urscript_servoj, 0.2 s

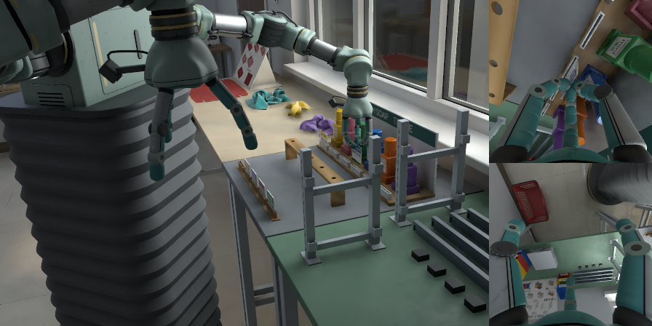R joints 98 55 -79 113 -126 131 101, 436 -284 400, 0 0 -100, 0 100 0, 142, tips 0 -82 147, 71 41 147, -71 41 147. L joints 65 66 -89 66 -112 78 77, 459 567 99, -1 0 -100, -16 99 0, 0, tips 0 7 146, 9 -5 147, -6 -3 146. Torso joints 492. Base. Camera 792 -807 620, -43 82 -37, 90 43 -9
servoj([1.7176, 0.9654, -1.3854, 1.9657, -2.2066, 2.2900, 1.7691]) # right
rq_move(0) # right
set_thumb([0.000, -0.082, 0.147]) # right
set_index([0.071, 0.041, 0.147]) # right
set_middle([-0.071, 0.041, 0.147]) # right
servoj([1.1409, 1.1441, -1.5601, 1.1436, -1.9557, 1.3606, 1.3422]) # left
rq_move(255) # left
set_thumb([0.000, 0.007, 0.146]) # left
set_index([0.009, -0.005, 0.147]) # left
set_middle([-0.006, -0.003, 0.146]) # left
set_torso([0.492])
set_base([0.000, 0.000, 0.0000])

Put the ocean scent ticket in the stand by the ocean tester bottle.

servoj([1.7175, 0.9653, -1.3856, 1.9649, -2.2067, 2.2899, 1.7686]) # right
servoj([1.1060, 1.1101, -1.5583, 1.0824, -1.9310, 1.3386, 1.3062]) # left
set_thumb([0.000, -0.003, 0.141]) # left
set_index([-0.006, 0.005, 0.137]) # left
set_middle([0.007, 0.003, 0.138]) # left
set_base([0.000, 0.000, -0.0001])
